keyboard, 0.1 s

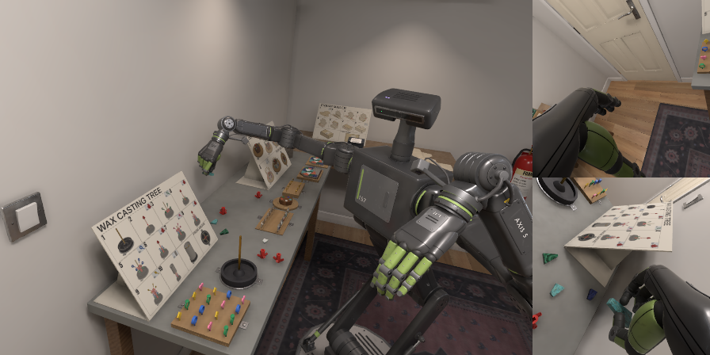R -207 538 1233, -25 97 6, -28 -1 -96, 5, tips 18 32 107, 18 59 109, 7 45 63, -10 43 57, -22 42 52. L 271 376 460, -1 100 -1, 89 1 45, 96, tips 15 12 123, 21 -106 124, 4 -106 125, -13 -107 122, -28 -104 102. Base. Camera 736, 3 40 92, 100 -7 0

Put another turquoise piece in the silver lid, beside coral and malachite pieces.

R> d5 w1 x3 middle 0 0 1 ring 0 0 1
